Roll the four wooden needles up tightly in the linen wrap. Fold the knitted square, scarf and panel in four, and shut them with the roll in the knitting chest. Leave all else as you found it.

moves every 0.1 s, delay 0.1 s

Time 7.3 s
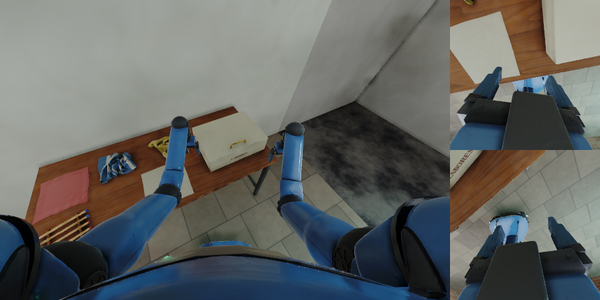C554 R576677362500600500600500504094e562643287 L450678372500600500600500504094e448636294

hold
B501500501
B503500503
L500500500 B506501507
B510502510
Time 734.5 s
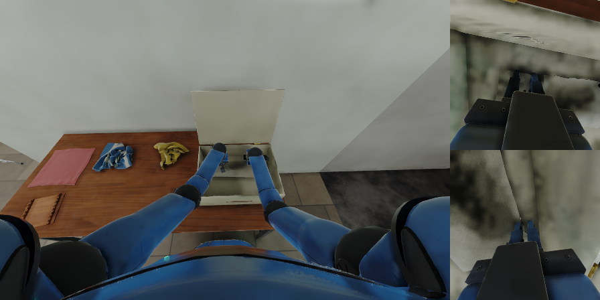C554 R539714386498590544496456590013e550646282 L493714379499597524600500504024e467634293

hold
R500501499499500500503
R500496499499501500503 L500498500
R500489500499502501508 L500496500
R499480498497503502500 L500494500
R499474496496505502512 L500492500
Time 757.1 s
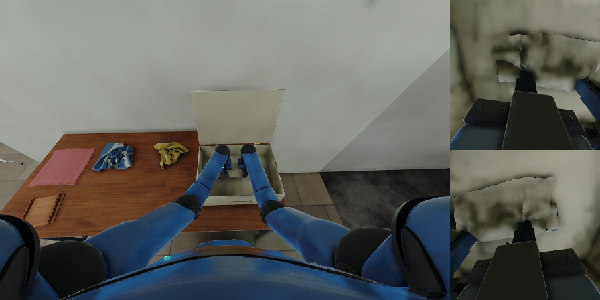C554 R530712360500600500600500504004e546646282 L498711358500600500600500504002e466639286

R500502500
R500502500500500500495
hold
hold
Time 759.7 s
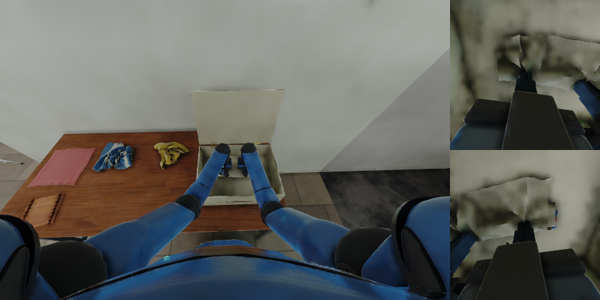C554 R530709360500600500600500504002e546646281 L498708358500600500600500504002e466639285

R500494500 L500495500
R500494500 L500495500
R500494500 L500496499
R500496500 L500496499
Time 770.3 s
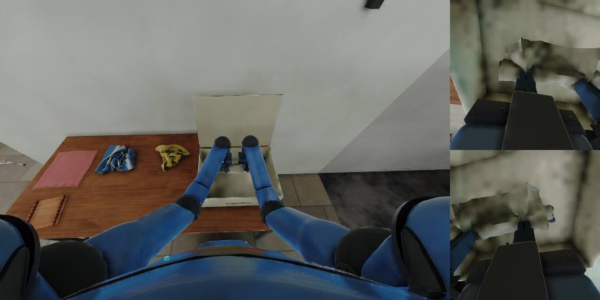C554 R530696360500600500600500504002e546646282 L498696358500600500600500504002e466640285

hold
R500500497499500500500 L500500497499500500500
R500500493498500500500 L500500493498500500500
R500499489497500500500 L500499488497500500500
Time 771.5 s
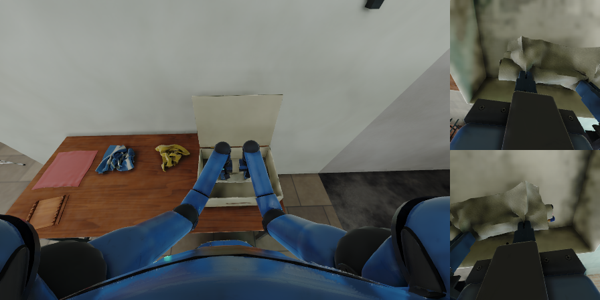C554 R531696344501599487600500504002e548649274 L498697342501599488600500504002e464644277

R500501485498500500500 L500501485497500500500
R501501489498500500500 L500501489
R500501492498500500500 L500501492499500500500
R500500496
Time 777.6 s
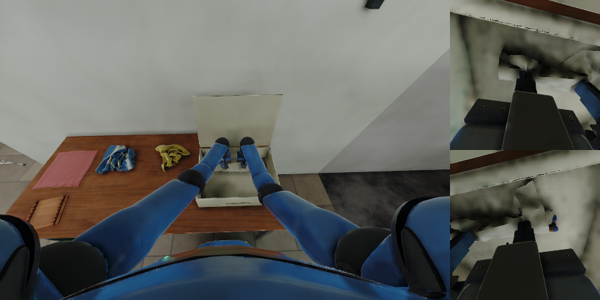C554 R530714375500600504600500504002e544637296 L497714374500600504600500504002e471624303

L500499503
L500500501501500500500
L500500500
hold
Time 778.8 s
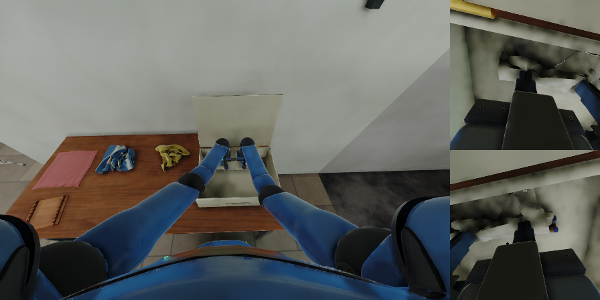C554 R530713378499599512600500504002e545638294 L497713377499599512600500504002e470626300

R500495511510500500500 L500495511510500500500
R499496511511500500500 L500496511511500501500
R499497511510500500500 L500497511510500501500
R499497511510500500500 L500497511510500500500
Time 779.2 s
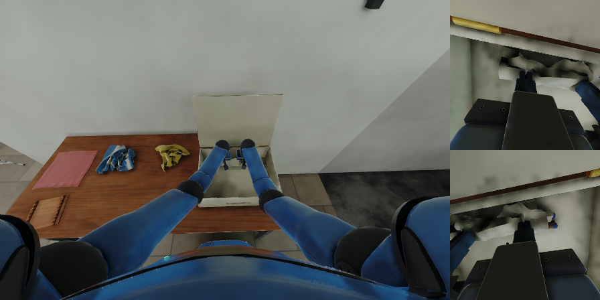C554 R529711383499596527600500504002e545641290 L497711382498596527600500504002e469632295

R500497510510500501500 L500497510510500500500
R500499507508500501500 L500498508508500500500
R500499505506500500500 L500500505505500500500
R499500503 L500500503503500500500
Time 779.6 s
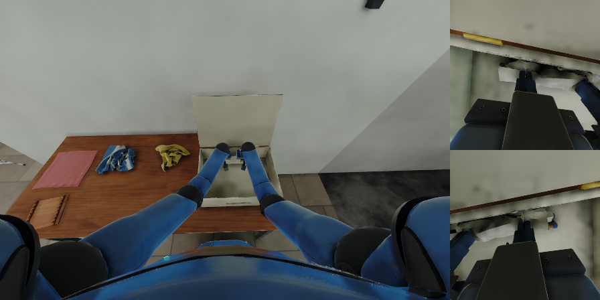C554 R529710388498592539600500504002e546643287 L496710386498592539600500504002e468634292

hold
R500499500
hold
hold
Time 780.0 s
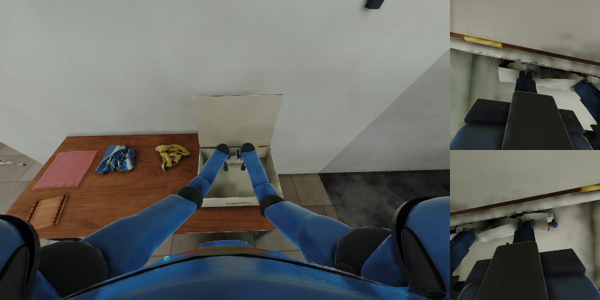C554 R529710388499591540600500504002e546643287 L497710387498591541600500504002e468634292

hold
hold
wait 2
R500501500 L500500499
R500502499 L500501499
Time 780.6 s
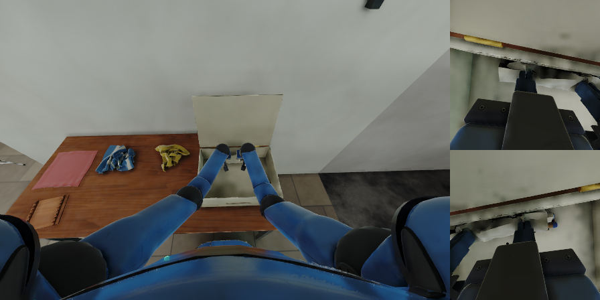C554 R529711388499591540600500504002e546643287 L496710387498591541600500504002e468634292

R500502499 L500503499
R500503499 L500503499
R500504499 L500504498
R500504498 L500504498
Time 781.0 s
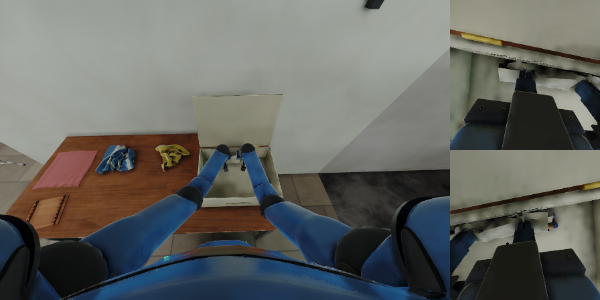C554 R529712388499591540600500504002e546643287 L496712386498591541600500504002e468634292

R500503498 L500503499
R500502499500500500510 L500502500500500500510
R501501500500500500506 L499501500500500500506
R502500500500500500510 L498500499500500500510
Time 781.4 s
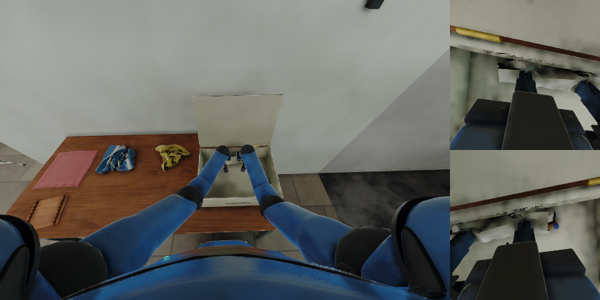C554 R529713387499591540600500503002e546643287 L496713386498591541600500504002e468634292

R502499500 L498499499
R502499500500500500516 L498499500500500500512
R502500500 L498500500
R502500500500500500518 L498500500500500500518
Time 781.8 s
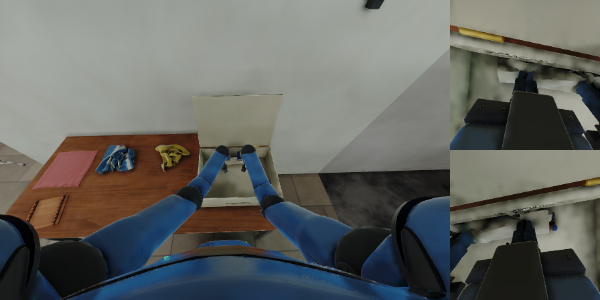C554 R530713387499592540600500504010e546643287 L496713386498591541600500504011e468634292

R502499500 L498500499
R502499500 L498500499
hold
L499499500
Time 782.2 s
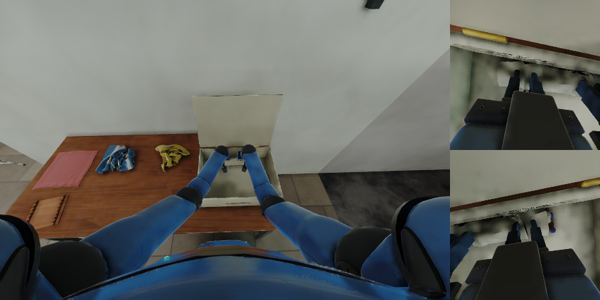C554 R531713387499592540600500504024e546643287 L495713386498591541600500504024e467635291

R500500499
R500499499
R500496499 L500497499
R500493499 L500492498
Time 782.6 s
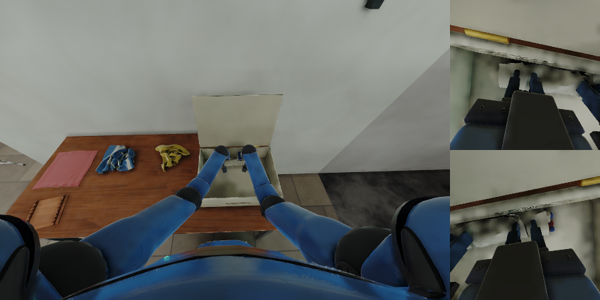C554 R531713387499592540600500504024e546644286 L495713386498591541600500504024e467635291

R500488498499500500500 L501488497499500500500
R501485496498500500500 L500485496498500500500
R502483493496500500500 L499483494496500500500
R503483491494500500500 L497483491494500500500
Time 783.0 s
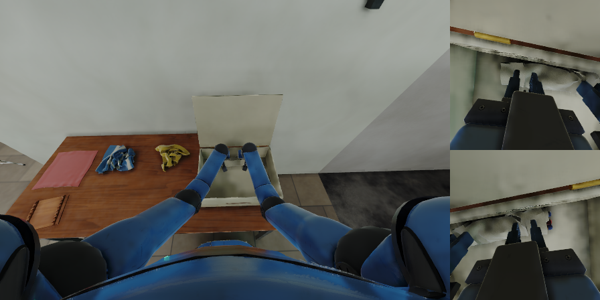C554 R531708386499592538600500504024e547644285 L495707384498592539600500504024e466637289

R504483489493500500500 L496483489493500500500
R505484488492500500500 L496485487492500500500
R505486488492500499500 L496486488492500500500
R504487489493500499500 L496487489493500500500
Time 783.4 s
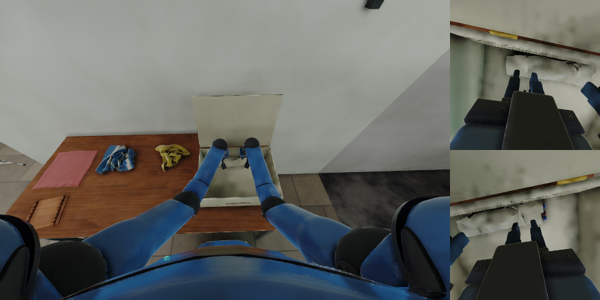C554 R533700381499596528600500504024e547644286 L493700379499596529600500504024e465638288

R503490492494500500500 L497490492494500500500
R502493495496500500500 L498493494496500500500
R502496497498500500500 L499496497498500500500
R501499499499500500500
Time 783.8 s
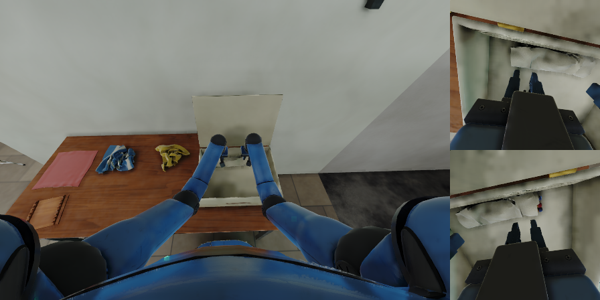C554 R534697378499598521600500504024e548643287 L492696376499598522600500504024e465638288

hold
hold
hold
R500502499 L500502500
R500508499e500509500 L500508500e500509500
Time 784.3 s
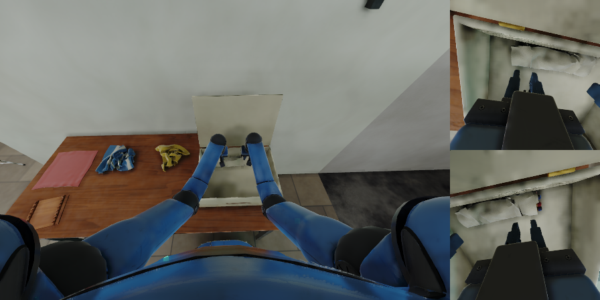C554 R535697378499598521600500504024e548643287 L492697376499598521600500504024e465637289

R500516500e500518500 L500516500e500518500
R500520500e500522500 L500520500e500522500
R500518501e500519500 L500517500e500519500
R500512500e500513500 L500511500e500513500
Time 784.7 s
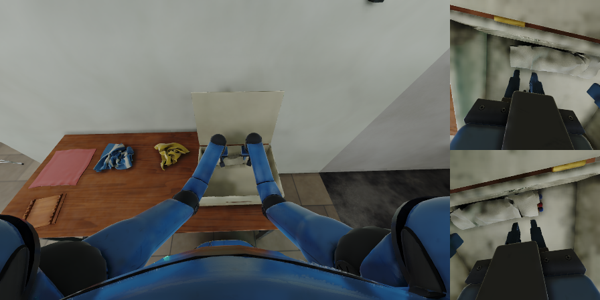C554 R535697378499598520600500504024e547644287 L492697376499598521600500504024e465638289

hold
L500500499
hold
hold
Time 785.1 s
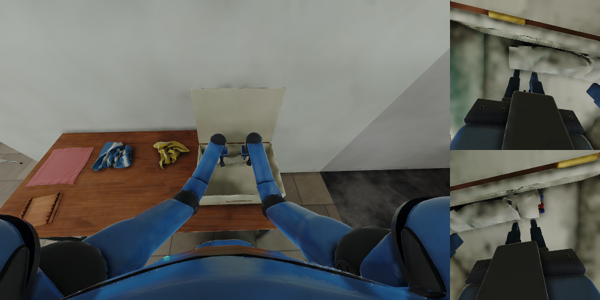C554 R535696378499598521600500504024e548643287 L492696376499598521600500504024e465637289

hold
R500502502498500500500 L501503502498500500500
R499504503496500500500 L502505504495500499500
R498507506493500500500 L502506506493500499500
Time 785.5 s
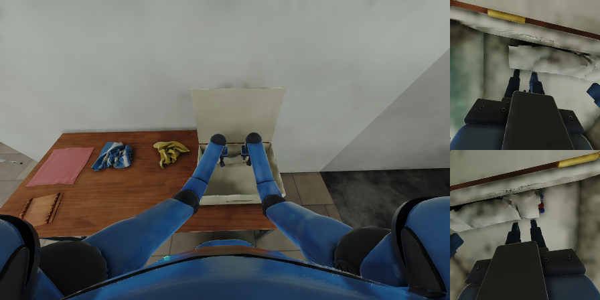C554 R535697378499598519600500504024e547642289 L492697377499598519600500504024e465635292

R498510507491500500500 L502509507491500500500
R499511507491500499500 L502511508491500500500
R499513506492500499500 L502513507492500499500
R499513504 L501513503495500499500
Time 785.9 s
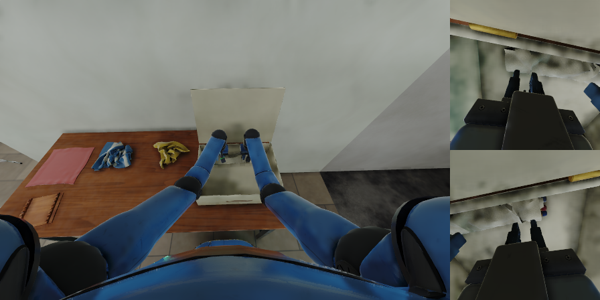C554 R534702381500600506600500504024e546634300 L493702379500600506600500504024e468623304

R499512500 L500512500
R500509499 L500510499
R500507499 L500506499
L500503500
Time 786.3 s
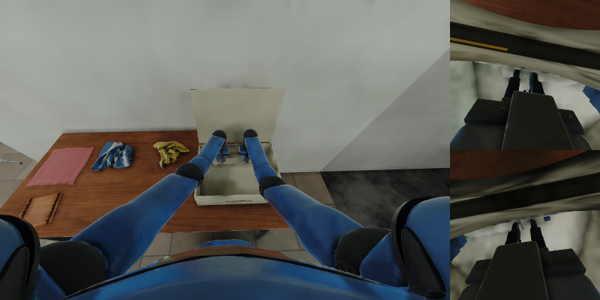C554 R534707382500600504600500504024e545633302 L493707380500600503600500504024e470618308

hold
hold
hold
hold
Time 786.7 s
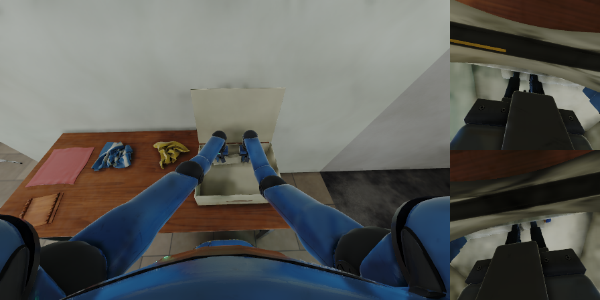C554 R534707382500600504600500504024e545633302 L493708380500600503600500504024e470618308

hold
hold
R500501500 L501501500
L500503500
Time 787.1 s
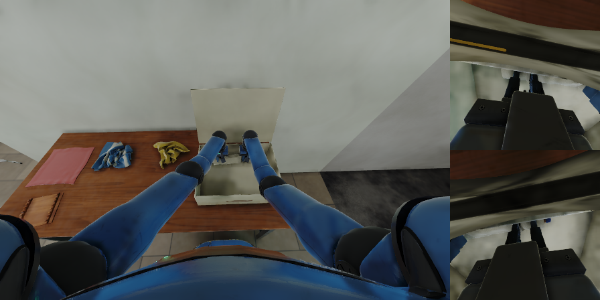C554 R534707382500600504600500504024e545633302 L493708380500600503600500504024e470617309

R500501500 L500502500
L500502500
L500502500
R500500500 L500503499
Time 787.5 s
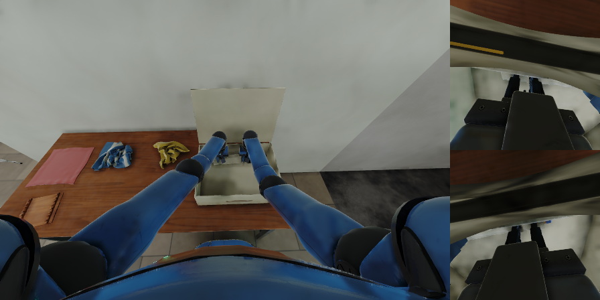C554 R534708382500600504600500504024e545633302 L493709380500600503600500504024e470615310

R500501500 L500503500
L500502500
R500501500
hold
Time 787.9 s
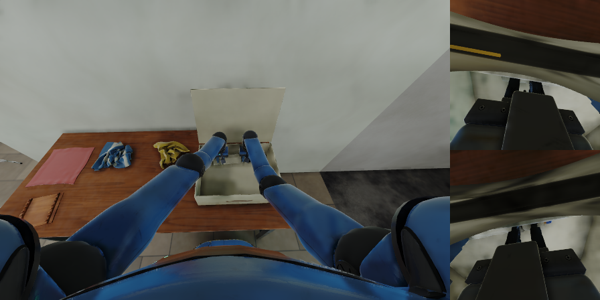C554 R534708382500600504600500504024e545633302 L493710380500600503600499504024e471612312

hold
hold
hold
hold
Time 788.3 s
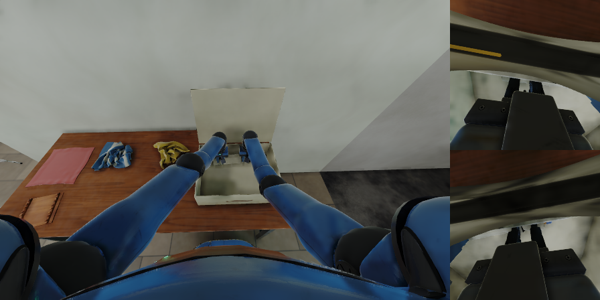C554 R534708382500600504600500504024e545633302 L493710380500600503600499504024e471612312

hold
hold
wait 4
R500501500 L500502499
hold
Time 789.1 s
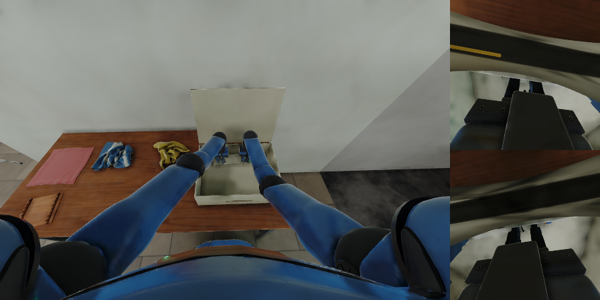C554 R534709382500600504600500504024e545632303 L493710380500600504600499504024e471611313

R500501500
R500501500
L499502498
R500501500
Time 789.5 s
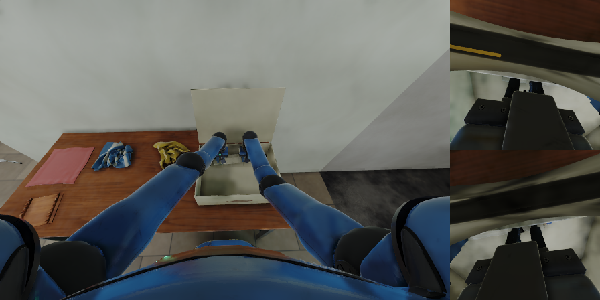C554 R534709382500600504600500504024e545632303 L493710380500600504600499504024e471611313

R500501500499500500497
R500501500499500500509
R500501501
R500502501 L500503498
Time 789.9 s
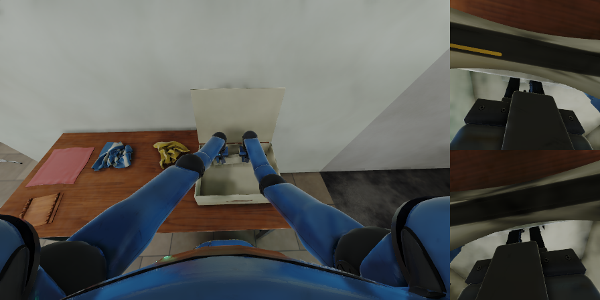C554 R534709382500600503600500504022e545632303 L493710380501600504600499504024e471612312

hold
hold
hold
hold
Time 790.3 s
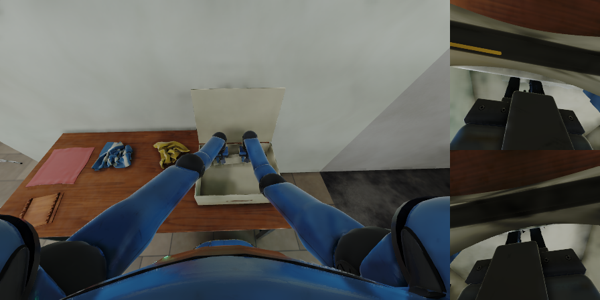C554 R534709382500600503600500504023e545632304 L493710381501600504600499504024e471612312

Le502489506
hold
hold
R500501500
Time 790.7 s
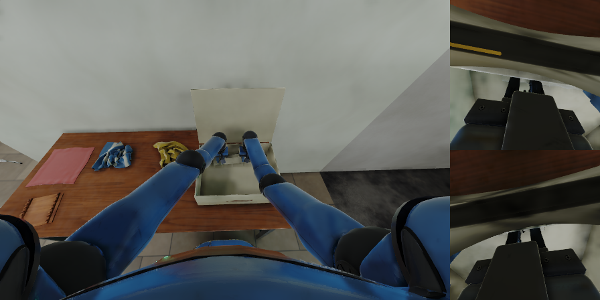C554 R534709382500600503600500504023e545632304 L493710381501600504600499504024e471609314

hold
hold
hold
hold
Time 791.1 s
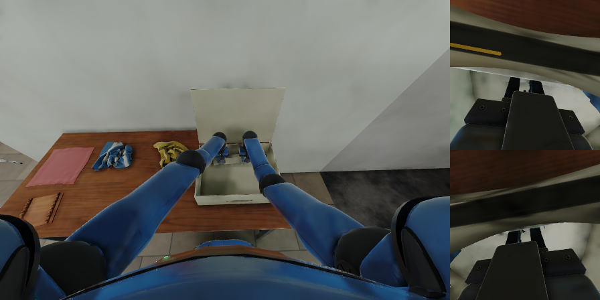C554 R534709382500600503600500504023e545632304 L493710381501600504600499504024e471609314

hold
hold
hold
hold
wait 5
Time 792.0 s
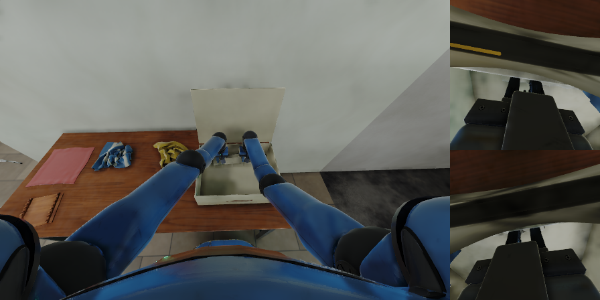C554 R534709382500600503600500504023e545632304 L493710381501600504600499504024e471609314

hold
hold
hold
hold
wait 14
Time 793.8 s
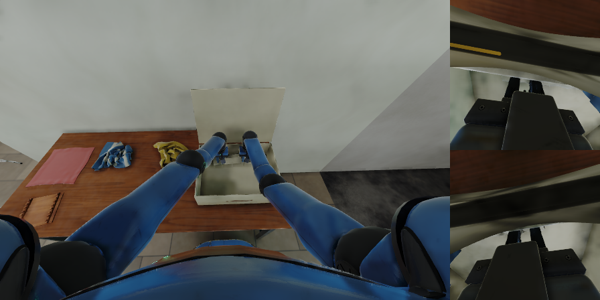C554 R534709382500600503600500504023e545632304 L493710381501600504600499504024e471609314

hold
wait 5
L499502498e501495503
Le501495504
L500503499e499509495
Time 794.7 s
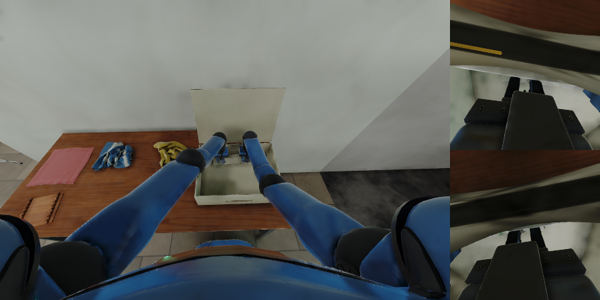C554 R534710382500600503600500504023e545632304 L493710380501600504600499504024e472607315

Le498516492
hold
Le499507498
L500503499e499511495
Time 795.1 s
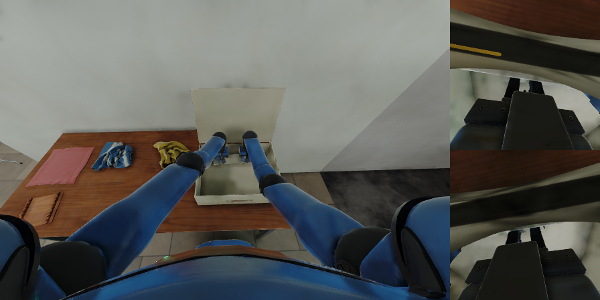C554 R534709382500600503600500504023e545632304 L493709381501600504600499504024e471611313

Le498513493
Le498512494
Le499510495
Le499509496
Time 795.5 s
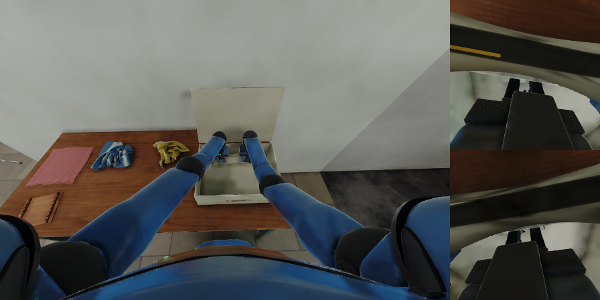C554 R534708382500600503600500504023e545632303 L493708381501600504600499504024e470615310

Le499509496
Le499509496
hold
Le499507497
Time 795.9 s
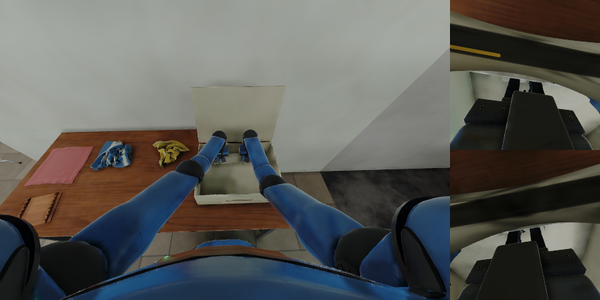C554 R534707382500600503600500504023e545632303 L493707381501600504600499504024e470617309

hold
Re500505499 Le499508497
hold
Le499508497
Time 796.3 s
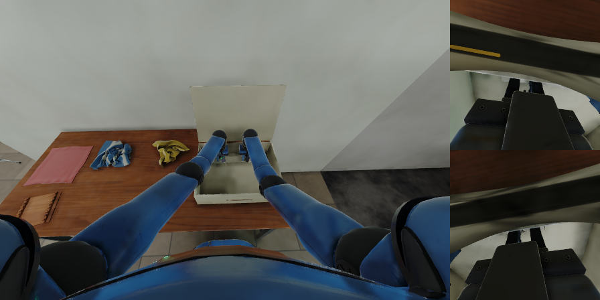C554 R534705382500600503600500504023e545633303 L493706381501600504600499504024e469619308

hold
Le500507498
hold
Le500506498
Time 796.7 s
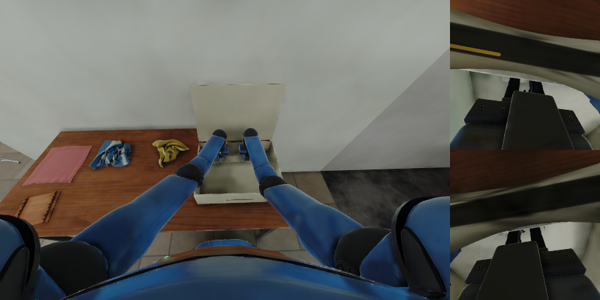C554 R534704382500600503600500504023e545633302 L493704381501600504600499504024e469620307

hold
Le500506498
hold
hold
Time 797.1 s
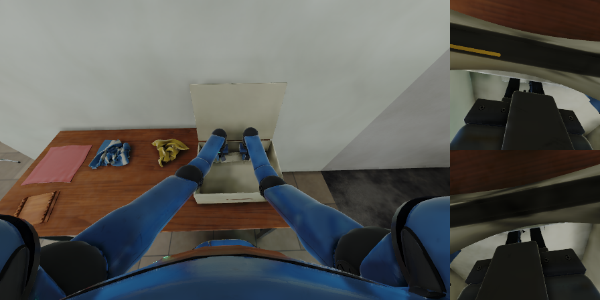C554 R534703382500600503600500504023e546633302 L493703381501600504600499504024e469621306

Le500504499
hold
hold
hold
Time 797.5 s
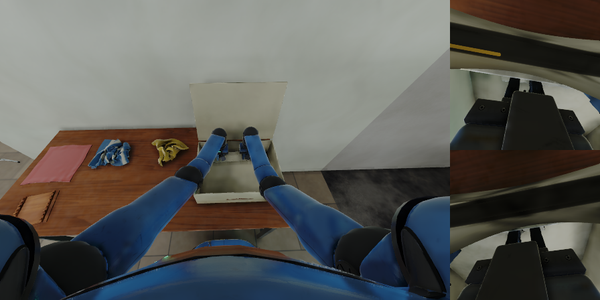C554 R534702382500600503600500504023e546633302 L493702381501600504600499504024e469622306

Le500503499
hold
hold
hold
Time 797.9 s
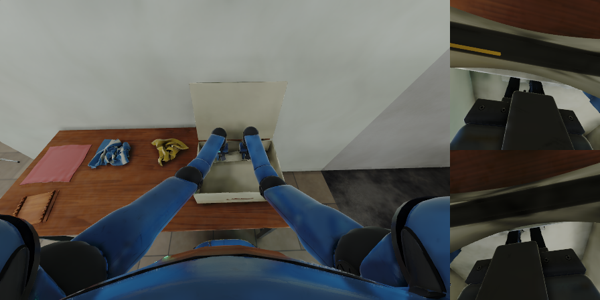C554 R534702382500600503600500504023e546633302 L493702381501600504600499504024e469622306

hold
hold
hold
hold
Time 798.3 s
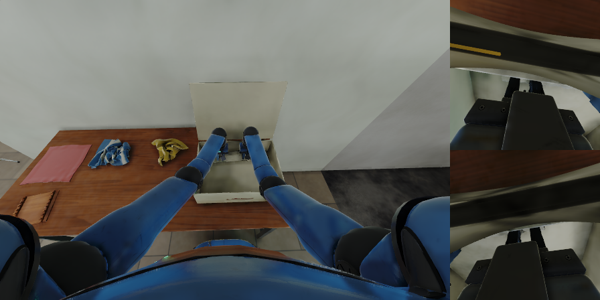C554 R534702382500600503600500504023e546633302 L493702381501600504600499504024e469622306

R500502500
R500503500 L499504499
hold
hold
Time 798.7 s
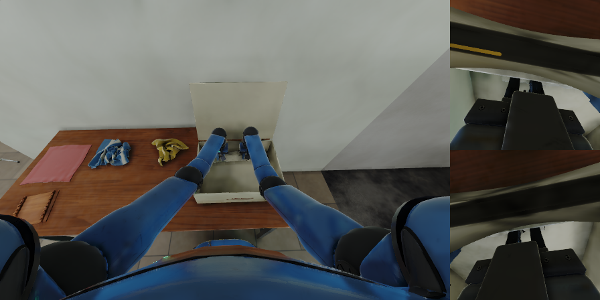C554 R533702382500600503600500504023e545633302 L493702381501600504600499504024e469622306

hold
R501503500
hold
hold
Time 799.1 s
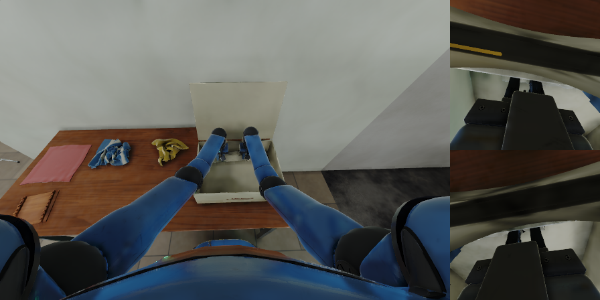C554 R534702382500600504600500504024e546633302 L493702381501600504600499504024e469622306

R500504500
R500504500500500500496 L500504499499500501496
R501503500
hold
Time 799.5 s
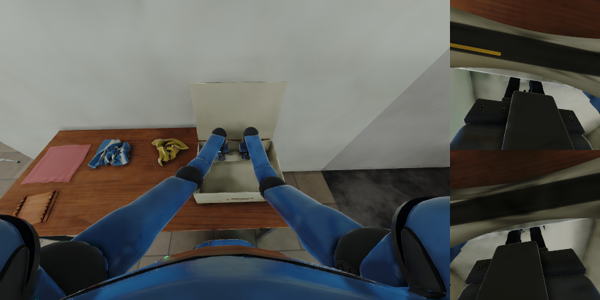C554 R534702382500600504600500504024e546634302 L494702381500600504600499504020e469621306

hold
hold
hold
R500503500499500500495 L499503499500500500496
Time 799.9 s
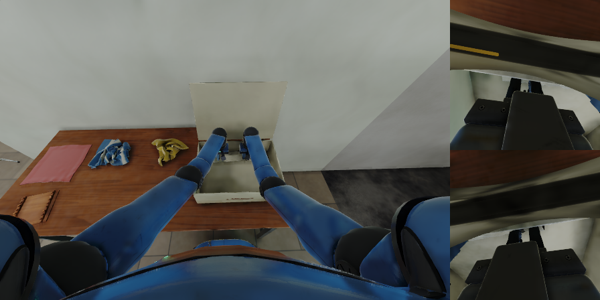C554 R534702382500600504600500504020e546634302 L494702381500600504600499504020e469621306

R499503500 L500503499
R499503500499500500496 L501504499499500501495
R498503500 L502504499
R498503500500500500496 L502504499499500500497
